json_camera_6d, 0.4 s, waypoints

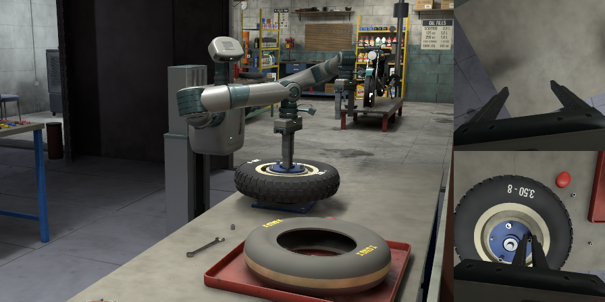R 215 46 1935, 0 98 20, -55 17 -82, 12. L 536 -163 2498, -1 98 19, -62 15 -77, 114. Base. Camera 1354, 0 -98 -20
{"right": {"position": [0.215, 0.046, 1.935], "rotation": [0.833, 0.111, -0.542, -0.553, 0.171, -0.815], "gripper": 0.012}, "left": {"position": [0.536, -0.163, 2.498], "rotation": [0.785, 0.125, -0.606, -0.619, 0.149, -0.771], "gripper": 0.114}, "base": [0.000, 0.000, 0.000]}

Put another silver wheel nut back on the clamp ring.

{"right": {"position": [0.215, 0.053, 1.936], "rotation": [0.706, 0.142, -0.694, -0.708, 0.146, -0.691], "gripper": 0.000}, "left": {"position": [0.536, -0.163, 2.498], "rotation": [0.786, 0.125, -0.606, -0.619, 0.150, -0.771], "gripper": 0.114}, "base": [0.000, 0.000, 0.000]}
